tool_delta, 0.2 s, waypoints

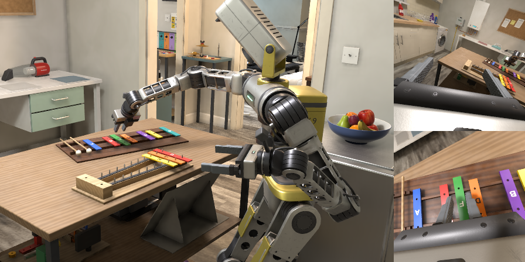R -321 577 1898, -38 77 52, 81 0 59, 28. L 57 401 1087, -94 7 33, 32 -8 94, 110. Base. Camera 1492, 1 29 96, 100 -4 0

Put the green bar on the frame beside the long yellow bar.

R500499500 L500500500 B500500500
